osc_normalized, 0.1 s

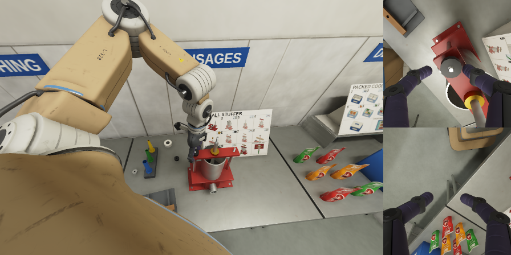R 293 -303 400, 0 0 -100, 17 99 0, 40, tips 0 -29 146, 0 28 146. L 314 230 282, 0 1 -100, 96 28 0, 45, tips 0 31 146, 0 -30 147. Base. Head 40 45. Camera 79 50 730, 53 46 -71, 65 -76 0

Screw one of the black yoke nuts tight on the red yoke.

[-0.004, 0.008, 0.003, 0.000, 0.000, 0.000, 0.36, 0.000, 0.000, 0.000, 0.000, 0.000, 0.000, -0.003, 0.008, -0.001, 0.000, 0.000, 0.000, 0.32, 0.000, 0.010, 0.004, 0.000, 0.000, 0.000, 0.000, 0.000, 0.000, 0.000, 0.000]
